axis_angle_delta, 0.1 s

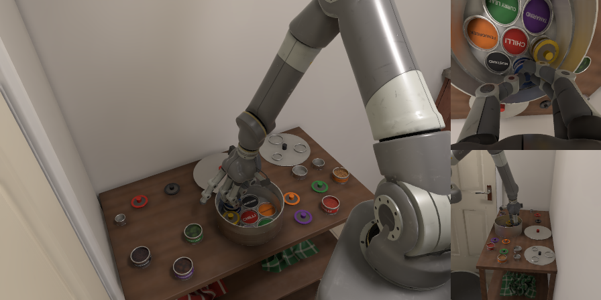R 511 -174 72, 19 12 -97, 35 92 18, 9, tips 0 -13 175, 30 3 174, 0 19 181, -30 95 176. Base. Camera 125 445 870, 42 -64 -64, -85 -52 -4

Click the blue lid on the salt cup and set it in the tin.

position: -0.1 0.0 -0.2; gripper: 0.0; thumb: 0.0 1.1 -0.5; index: 0.0 0.0 0.0; middle: 0.0 -2.0 -0.7; ring: 0.0 0.0 0.0
base: 0.0 0.0 0.0
